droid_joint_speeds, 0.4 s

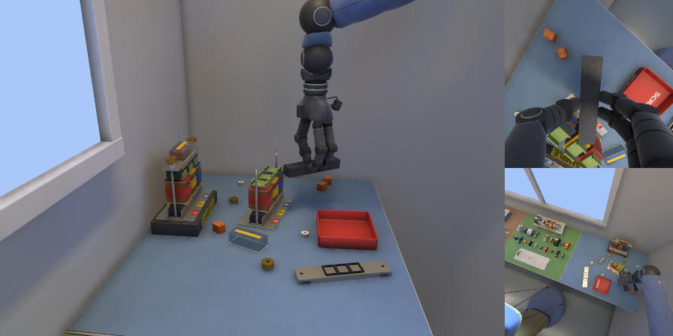R joints 92 78 -112 95 -70 -2 -21, 623 -698 982, 0 0 -100, -62 79 0, 25, tips 0 -24 175, 15 24 177, -15 24 177. Torso joints 896. Base. Camera 562 317 1322, 20 -92 -34, -98 -21 -1

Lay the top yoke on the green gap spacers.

[0.16, -0.17, -0.05, -0.08, -0.10, 0.09, -0.62, 0.93, 0.000, 0.000, 0.000, 0.000, 0.000, 0.000, 0.000, 0.000, 0.000, -0.003, 0.000, 0.000, 0.000]
